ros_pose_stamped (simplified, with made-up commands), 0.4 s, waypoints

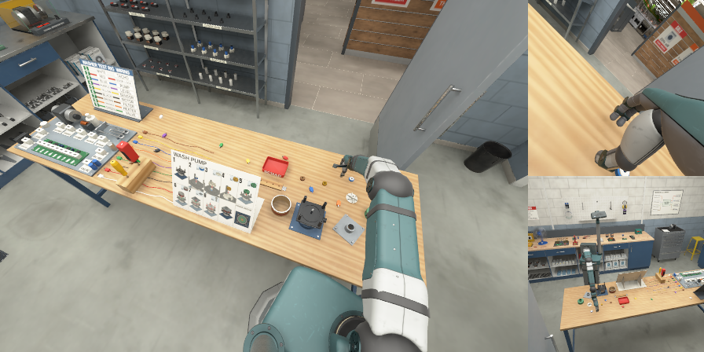R 754 225 45, 0 0 -100, 96 29 0, 52, tips 15 13 124, 24 80 125, 7 80 125. Base. Head 35 56. Camera -2 214 915, 46 32 -83, 57 -82 0
pose: {position: {x: 0.7538, y: 0.2251, z: 0.0449}, orientation: {x: 0.596, y: 0.803, z: 0.001, w: 0.002}}
gripper: {position: 0.0521}
thumb: {thumb_x: 0.0149, thumb_y: 0.0130, thumb_z: 0.1240}
index: {index_x: 0.0240, index_y: 0.0801, index_z: 0.1253}
middle: {middle_x: 0.0068, middle_y: 0.0801, middle_z: 0.1252}
base: {forward: 0.0000, left: 0.0000, turn_left: 0.000}
head: {pan: 0.612, tilt: 0.977}

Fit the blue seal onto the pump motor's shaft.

pose: {position: {x: 0.7547, y: 0.2110, z: 0.0575}, orientation: {x: 0.603, y: 0.798, z: 0.000, w: 0.002}}
gripper: {position: 0.0518}
thumb: {thumb_x: 0.0149, thumb_y: 0.0132, thumb_z: 0.1240}
index: {index_x: 0.0240, index_y: 0.0799, index_z: 0.1253}
middle: {middle_x: 0.0068, middle_y: 0.0799, middle_z: 0.1251}
base: {forward: -0.0001, left: 0.0000, turn_left: 0.000}
head: {pan: 0.611, tilt: 0.976}
